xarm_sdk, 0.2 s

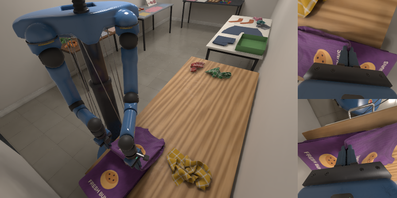R 386 -101 926, 5 10 -99, -46 88 7, 8. L 593 18 925, 17 12 -98, 49 -87 -3, 7. Base. Camera 965 -61 1798, -67 30 -68, 44 90 -4
right.set_servo_cartesian([385.9, -101.2, 925.7, 176.2, 5.0, -152.8])
right.set_gripper_position(71)
left.set_servo_cartesian([592.9, 17.9, 925.3, -178.4, -11.9, 29.2])
left.set_gripper_position(65)
base.move(0.0, 0.0, 0.0)

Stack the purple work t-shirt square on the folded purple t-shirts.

right.set_servo_cartesian([388.8, -106.3, 923.8, 175.8, 4.9, -152.8])
right.set_gripper_position(57)
left.set_servo_cartesian([596.0, 12.7, 923.5, -178.0, -11.9, 29.1])
left.set_gripper_position(41)
base.move(12.8, -18.5, -1.4)
